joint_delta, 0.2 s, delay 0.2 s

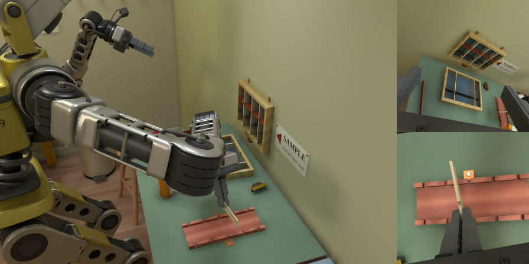R joints 74 66 -96 117 -116 98 155, 347 -367 70, -9 -43 -90, -98 20 0, 2. L joints 36 38 -10 137 -118 83 42, 431 128 333, 66 -59 -46, -43 -80 41, 110. Torso joints 310. Base. Camera -51 -844 666, 48 70 -52, 81 -58 -3

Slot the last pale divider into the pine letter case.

R522411476487461490405498 L496500500500499498498500 T502 B500500500
